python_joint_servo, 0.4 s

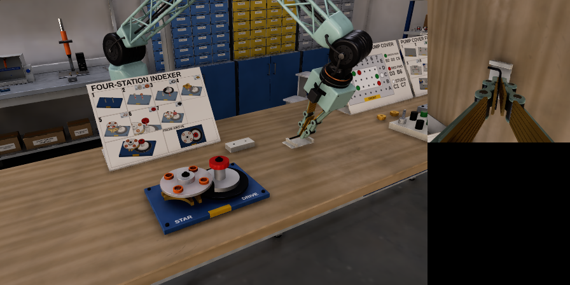R joints -30 58 74 15 73 110, 699 479 56, -47 1 -88, 88 5 -47, 4. Torso joints 100. Camera 1469 -189 494, -84 34 -43, 41 91 -6
arm.servo_j([-0.522, 1.010, 1.291, 0.255, 1.275, 1.912])
arm.gripper.move(0.004)
torso.move(0.100)

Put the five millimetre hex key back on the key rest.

arm.servo_j([-0.536, 1.044, 1.248, 0.263, 1.318, 1.970])
arm.gripper.move(0.000)
